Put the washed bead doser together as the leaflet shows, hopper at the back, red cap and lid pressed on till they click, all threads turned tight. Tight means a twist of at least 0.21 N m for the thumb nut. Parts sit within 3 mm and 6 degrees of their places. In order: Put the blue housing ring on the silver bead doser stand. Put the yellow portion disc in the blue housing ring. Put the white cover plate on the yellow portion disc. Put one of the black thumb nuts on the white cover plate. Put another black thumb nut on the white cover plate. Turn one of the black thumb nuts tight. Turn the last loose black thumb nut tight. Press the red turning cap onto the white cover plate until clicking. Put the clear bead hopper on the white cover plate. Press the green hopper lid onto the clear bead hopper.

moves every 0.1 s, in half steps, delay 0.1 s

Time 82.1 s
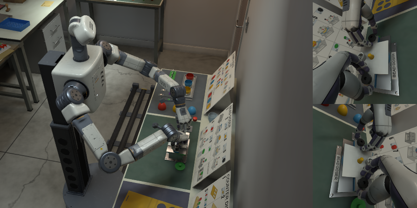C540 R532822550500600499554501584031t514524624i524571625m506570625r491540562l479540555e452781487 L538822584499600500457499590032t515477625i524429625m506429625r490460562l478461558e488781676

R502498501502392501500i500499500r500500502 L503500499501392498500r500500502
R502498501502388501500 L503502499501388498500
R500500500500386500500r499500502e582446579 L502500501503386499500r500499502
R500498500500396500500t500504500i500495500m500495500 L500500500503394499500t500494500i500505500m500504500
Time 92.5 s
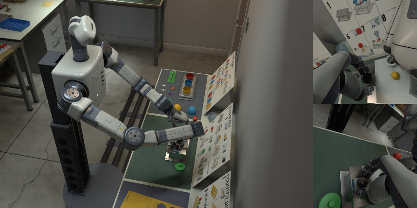C540 R532822550500600500431500573032t515523624i523570625m506570625r490540566l478539559e477766509 L538822584500600500402500480032t515477624i524430625m506430625r490460566l479460559e480797652

R500502500500592500500 L503502499499594502500
R499500497500614500500t500504500i500496500m500498500 L499500502500614500500t500494500i500505500m500505500
R498500499500614500500t501505498i499500499m500500498r500500499 L497500501500614500500t500496498i499498499m500498499r500500499l500500499
R498500499501612498500t502510496i499498498m500498497r500500497l501500497e426524424 L499500502498612499500t500492497i499501499m500501498r500500497l500500497
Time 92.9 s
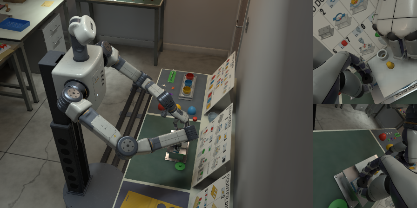C540 R532822550500600499477501597021t514527625i524564626m506564627r490540566l478539559e468771496 L539822583500600501405499532021t516472626i524436626m506435626r490460566l479460559e482793665

R500500500503608499500t503512496i499496498m500495497e431524440 L499500502497608501500t500490496i499503498m500504497
R499498504503604499500t503510497m500495498r500500497e434548475 L499498502497604501500t500491497r500500497
R499498504503600499500t503511498i499494499m500494499r500500497l501500498e438576512 L500498500496602501500t499490497i499506498m500506498r500500497l501499498e548432509
R499498502501602498500m500495499r500500497l500500498e449572528 L502498501496600501500l501499498e551432491
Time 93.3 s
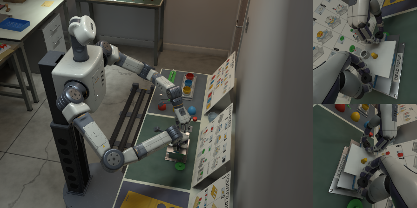C540 R532823550499600499552501586021t514529624i523565625m506565625r490540563l479539556e454778485 L538823584499600502456498590021t516470624i524435625m506434624r490460563l479460557e487783675

R499496502501602498500r500500497l500500498 L502496501498598499500r500500497l501499498
R499498502499604497500r500500497l500500498 L502498501498602499500l500500498
R501498503499608497500 L502498501500608500500r500499497l500500498
R501498503498614499500t503511497r500501498l500501498 L501498498500614500500
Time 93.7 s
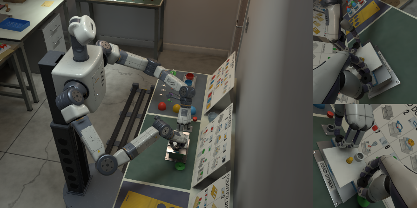C540 R532822550499600500596501529020t514529624i523565625m506564625r490540560l479539554e446791491 L539823584500600500526499596021t516471624i523436625m507435625r490460560l479459554e496773668

R501498503500616500500 L501498498499614502500i500505499r500499498l500499498
R501498503499604497500 L499496497499602502500
R501496503499560497500r499501499l500501499 L498496499502560501500
R501496503498522499500 L498496499502522501500r499499499l500499499
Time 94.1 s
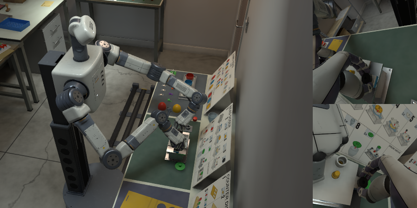C540 R532822550500600501585500448021t513528624i523564625m506564625r491541558l479540552e450799512 L539822584500600499590500544021t517471624i524436625m507435625r490459557l478459552e503765643

hold
Rt505512497i500496499r500501499l500501499
hold
Lt497489498r500499499
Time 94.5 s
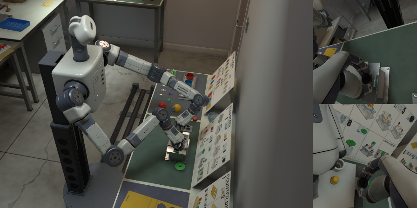C540 R532822550500600500583500444021t513528624i524564625m506564625r490542556l478542551e450799512 L539822584500600500591500541021t517471624i524436625m507435625r490458556l478458551e503765642

hold
Rt506513497r500501499 L496496499
hold
hold
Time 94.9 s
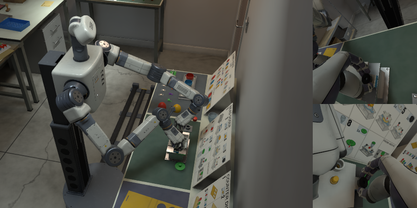C540 R532822550500600500583500444021t514528624i524564625m506565625r490542556l478542551e450799512 L539822584500600500591500541021t516472625i524436625m507436625r490457556l478458551e503765642

R502498501500454500500t506511497 L498498499500454500500t498489497i499503499m500503499e497512556
R502498501500408500500t502505499i500498499m500498499 L498498499500408500500t499495499i500501500m500501500
R501498503501386498500t499500500i500501500m500501500e475464400 L498498499500388500500t501500500i500499500m500499500
R501498503503384499500t497497500i500502500m500504501 L500498500500386500500t503503500i500497500m500498500
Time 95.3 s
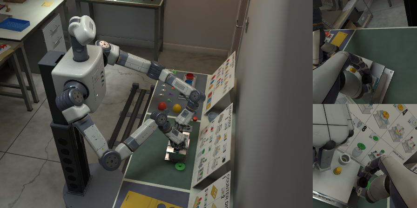C540 R532822550499600499599501483021t517528625i524565625m506564625r490543556l478542551e448797504 L539822584500600501566499575022t513472625i524437625m507435625r490457556l478458551e502768653

R500498500502390501500t497495499i500505500m500505500 L499500502498390499500t503504500i500495500m500496500
R499498497502394501500t498495499i500506500m500506500r500499502l500499501 L497500501498392499500t502505499i500494500m500495500r500501502l500501501
R499498497503396499500i500504500m500504500r500498506l501498505 L498500499498396499500t500503499r500502506l501502505e453548550
R501500496503396499500t501501500i500499500m500499500r500498510l501497509 L498502499498396499500t499498500i500499501m500501501r500503507l501503508e437584514
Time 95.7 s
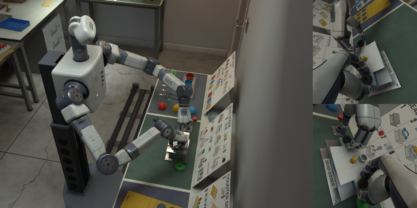C540 R532822551500600499581501559032t514523624i524570625m506570625r490542557l478541551e448787489 L538821584500600501493499600031t516477624i524431625m507430625r490458557l478458551e494773673

R503500497504422499500t501512501i500489500m500488500e533466496 L502502501498422499500t499487500i500510500m500511500r500501508l501502507e446576493
R502498501504464501500i500488500 L504502501500464500500t499488500i499511500m500512500
R500500500t500510500i500495500m500494500 L503502503t500496499i499502499m499502499
R500502500500502500500t501508498i499496499m500497498 L501504503502502501500t501487495i499502498m499506496r500500499l500500499
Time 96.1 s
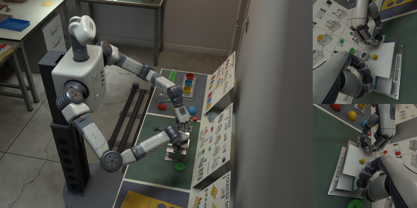C540 R532822550500600500548500588021t515527626i525564626m506563627r490540566l479539560e453780487 L538821583500600499452500587021t515472625i524437625m507434627r490460566l479461559e485786674

R498502499500504500500t502520493i498491496m500491495r500500498l500501498 L501504503500504500500t502476491i498507497m499511494r500500497l500500497
R500502500500504500500t503529488i497485494m499486493r500500497l501500497 L502502501501504498500t503472489i498512496m499515493l501500497
R500500500500504500500t504532487i497484494m499484493l501500497 L502500501501504498500r500500497
R500500500500504500500r500500497l501501497 L502500501500504500500t502472489i499513496m499516493r500500497l501499498
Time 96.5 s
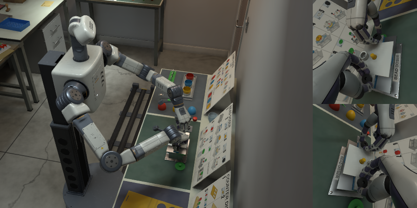C540 R532822550500600500550500586018t514529624i524563625m506563625r490541564l479539557e453781487 L538822584500600500454500589019t516470624i523437624m506434625r490460563l479461557e485786674

R502500501500516500500m500485493r500500497l501500497 L502500501500514500500l500500498
R502500501500532500500l500500498 L502500501500532500500i498512496r500500497l500500498
R500500500500542500500r500500497l500500498 L502500501500542500500m499515494l500500498
R500500500500546500500 L502500501500546500500t500472489r500499497l500499498
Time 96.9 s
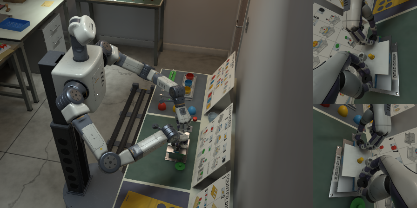C540 R532822550500600500563500578018t513529625i524563625m506563625r490540560l479539554e451782486 L538822584500600500468500595018t517469624i524437624m506435625r490460560l479461554e486784674

R502500501500546500500t506531487r500501497l500501498 L500500500500546500500
R502500501500546500500 L500500500500548500500
R502498501500536500500 L502500501500536500500t498472489i499513496r500499499l500499498
Rt508531487r499501499l500501499 Lt497475490i499511496m501513495r500499499
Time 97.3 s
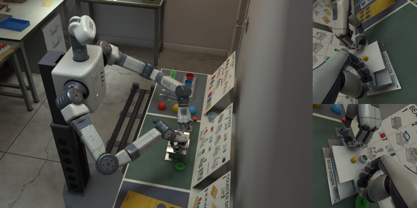C540 R532822550500600500586500551018t512529624i524563625m506563625r490541557l479540552e448785487 L538822584500600500502500600018t518469624i523437625m505436625r490459557l478459552e490781670

L500500500500504500500t497473489i499513496
Lt496473489m500514494r499499499
Rt509531487r500501499l500501499
hold
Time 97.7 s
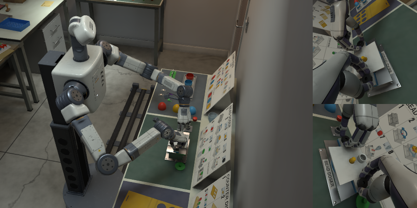C540 R532822550500600500587500550018t512529624i524563625m506563625r490542557l478541551e448786487 L539822584500600500504500600018t518469624i524437625m506435625r490458556l478459551e491781670

R500500500500502500500
R500500500500512500500 L501500498500514500500
R500500500500526500500 L501500498500536500500
R500500500500536500500 L503500499500552500500t496473489i498512496
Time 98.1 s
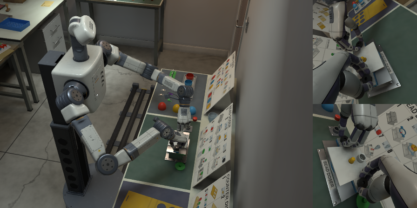C540 R532822550500600500589500545018t513529624i524563625m506563625r490543556l478542551e447786487 L538822584500600500511500599018t517469624i524437625m505436625r489458556l478459551e491781669

R500500500500540500500 L503500499500558500500
R502500501500540500500t510531487 L501500498500558500500
R502500501499540502500 L501500498500558500500t494473489
R500498500499540502500 L501500498500558500500
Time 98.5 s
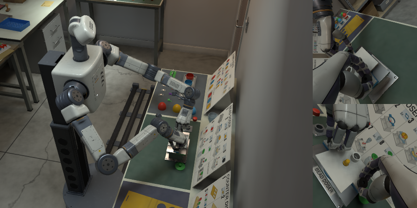C540 R532822550500600501598499519018t512529624i524562625m507563625r490543556l478542551e447790491 L538822584500600500549500587017t518469624i524438625m505436625r489458556l478459551e496777661

R500498500500540500500 L501500496500558500500
R500500500498530499500t512531487m499484492 L501500496500544500500
L499500496500522500500t491474489
R500498500500504500500t514531487m498483492
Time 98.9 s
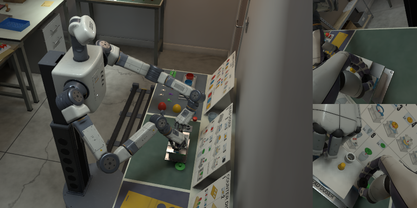C540 R532822550500600500600500495018t511529624i524562625m507564625r490543556l478542551e447793496 L539822584500600500575500566016t520468624i524438625m504436625r489458556l478459551e499772651

Lt489474488m501513494
hold
Rt515532487 Lt488474488
L500500500500500500500
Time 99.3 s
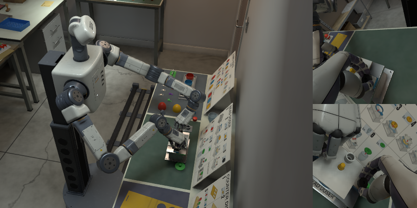C540 R532822550500600500600500495018t511530624i524562625m505563625r490543556l478542551e447793496 L539822584500600500575500566016t520468623i524438625m505436625r489458556l478459551e500772650

hold
Rt515532486i496484494m501485493 Lt487474488
hold
hold
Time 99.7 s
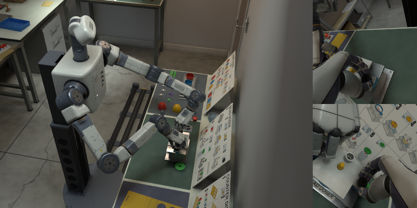C540 R532822550500600500600500495018t513529624i524563625m506561625r490543556l478542551e447793496 L539822584500600500575500566016t518468623i524438625m505436625r489458556l478459551e500772651

R501498504500514500500 Lt494486495i499506498m501508497
R501498504500528500500 Lt500499500i500501500m500501500
R501500504500534500500 Lt500502500i500498500m500498500
R501498504500534500500 Lt499504500i500496500m500496500
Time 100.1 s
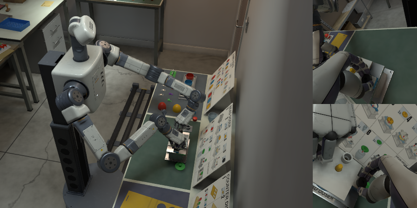C540 R532822550500600500599500483018t513529624i523563625m506561625r490543556l478542551e448794498 L539822584500600500575500566018t520470624i524437625m505435625r489458556l478459551e500772651

R501498504500522500500 Lt497506500i500494500m500494500r500501502l500501501
Lt496507500i500493500m501495500r500501504l500501503
Lt496505500i500496500m501498500
Lr500501506l501501506
